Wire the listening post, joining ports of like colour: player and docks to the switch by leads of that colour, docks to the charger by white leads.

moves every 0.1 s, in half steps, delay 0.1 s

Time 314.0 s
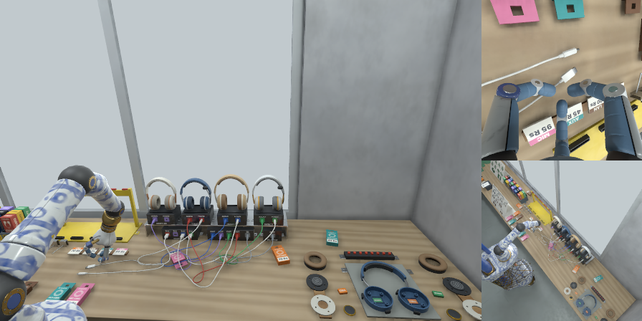C519 R331680472456589488433477571021t500481633i516509633m484510633e370568422

R475548492
R486538495
R494520499
R498512498
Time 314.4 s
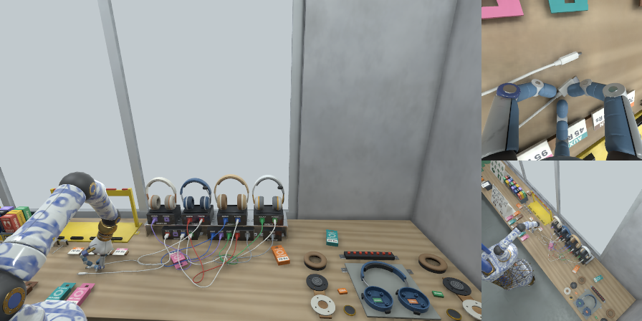C519 R327688471456589488435477572019t500483631i516509633m486510631e367575424

Rt500499502m498499502
R498510498500500500500
Rt500498503m497499503
Rt500500503i497499500m499498503
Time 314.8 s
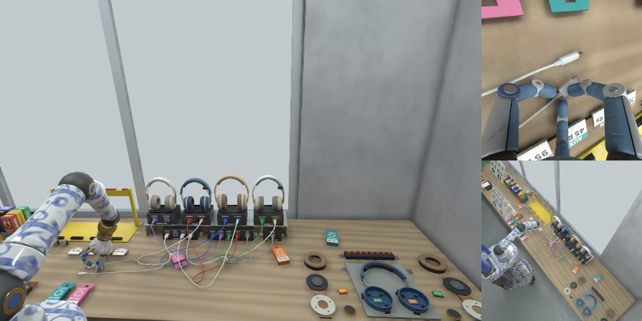C519 R327688471457590489435478572019t500483631i516509633m486510631e367574424

Rt500503502i495498500m502497502
hold
Rt500503501i495497499m502497501
Rt500498501i496497500m503497501
Rt500499500i497498498m501498499
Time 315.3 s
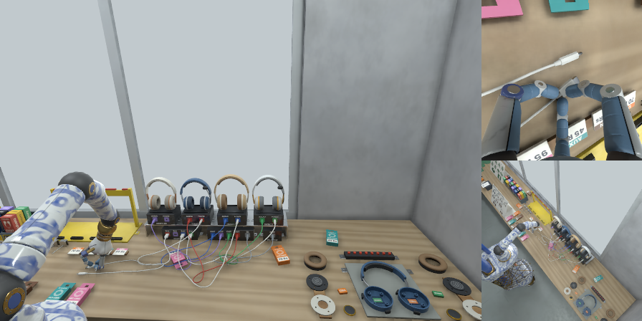C519 R326688471457589489435477572012t500486631i513508633m489508632e367574424

Rt500503498i494496496m504497496
Rt500505497i493496495m506496495
Rt500505498
R498500500t500505499i497498500m506495496
